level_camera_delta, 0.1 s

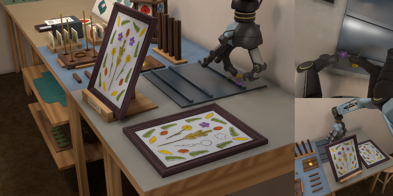R 262 517 1191, -2 100 0, -61 -1 79, 27, tips 0 -26 158, 30 125 157, 0 24 160, -30 124 157. Camera 560, -2 44 90, 100 4 0

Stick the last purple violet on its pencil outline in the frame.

R502506501500500499499t500500500i500500500m500499500r500500500
